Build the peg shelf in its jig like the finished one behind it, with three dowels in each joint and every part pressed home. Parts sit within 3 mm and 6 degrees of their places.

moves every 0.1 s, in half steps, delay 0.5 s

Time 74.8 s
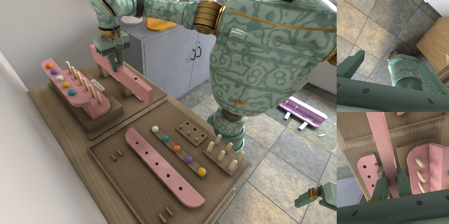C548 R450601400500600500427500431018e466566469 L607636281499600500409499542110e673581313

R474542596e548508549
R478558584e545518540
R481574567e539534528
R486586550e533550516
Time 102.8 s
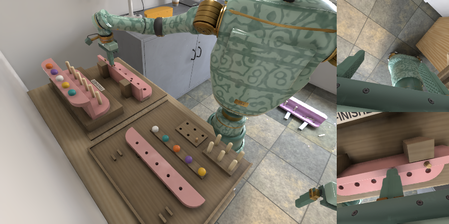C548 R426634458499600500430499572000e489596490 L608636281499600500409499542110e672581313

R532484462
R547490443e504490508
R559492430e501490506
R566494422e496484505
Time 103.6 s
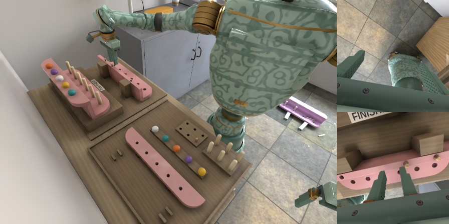C548 R433628450500600500431500572028e489591492 L607636281499600500409499542110e673581313

R571498418e460472469
R569498417e454466462
R569498417e448460450
R571500418e444446439
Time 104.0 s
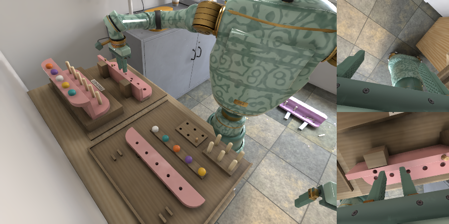C548 R448628433500600500431500572028e487587492 L607636281499600500409499542110e673581313

R572498419497500500500e443436426
R575498419e446436410
R577498420
R577498420
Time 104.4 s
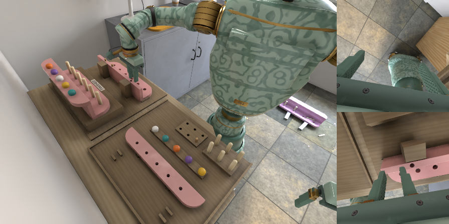C548 R463627415500600501431500572028e478581485 L607636281499600500409499542110e672581313

R578500422
R579498424
R580498426e499458368
R582498430e511462367
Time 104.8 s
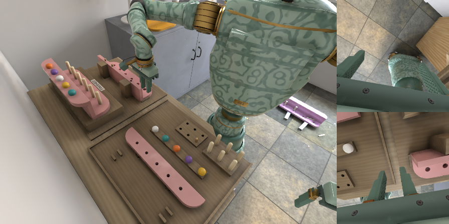C548 R479627398499600501431499572028e466568469 L607636281499600500409499542110e672581313

R585498429e521470372
R587504430e534476374
R584514434e543488379
R579532437e546508391
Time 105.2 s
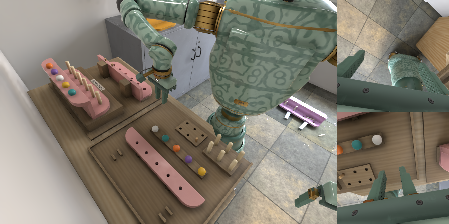C548 R496627381500600501431499572028e459557441 L607636281499600500409499542110e672581313

R572546442
R556560457
R536568473
R517558485
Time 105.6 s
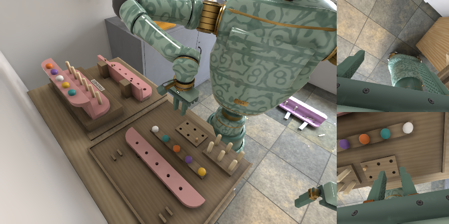C548 R514628366500600501431499572028e464550413 L607636281499600500409499542110e672581313

R505542494
R501522498
hold
hold
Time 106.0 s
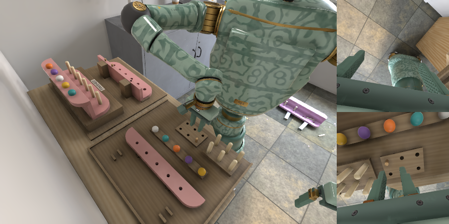C548 R530638355500600501431499572028e474554391 L607636281499600500409499542110e672581313

hold
R500510500
R498520499
R498522499
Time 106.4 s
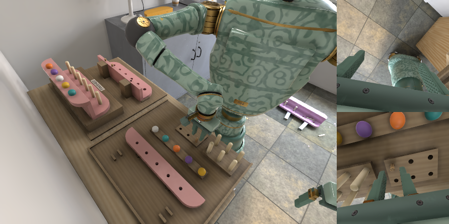C548 R532647353500600500431500572028e476561388 L607636281499600500409499542110e672581313

R500520500
R500512500
R500504500
hold
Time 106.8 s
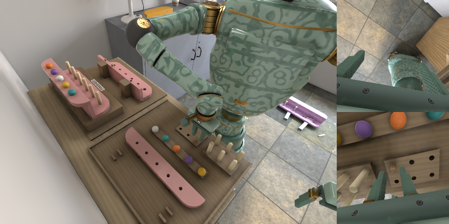C548 R532649353500600500431500572028e476561388 L607636281499600500409499542110e672581313

hold
R500500500500500500472
hold
hold
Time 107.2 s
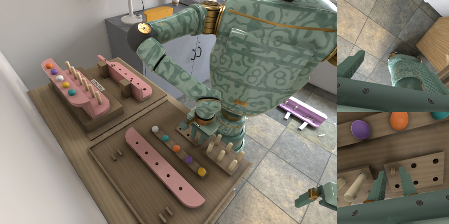C548 R532653353500600500431500572028e477564387 L607636281499600500409499542110e672581313

R500498503
hold
hold
hold
R500480500
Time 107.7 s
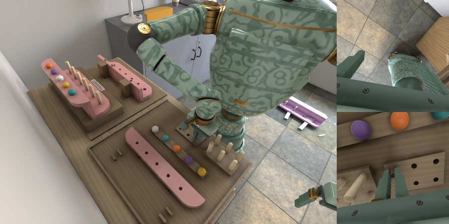C548 R532653352500600500431500572009e477565387 L607636281499600500409499542110e672581313

R499456502
R494432505
R485416513
R466412527
R448418541
R433440554
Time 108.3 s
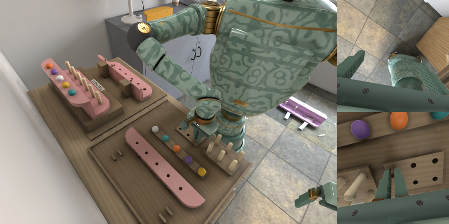C548 R532651353500600500431500572009e477563387 L607636281499600500409499542110e672581313

R421462563
R414480565
R412492568
R411500573
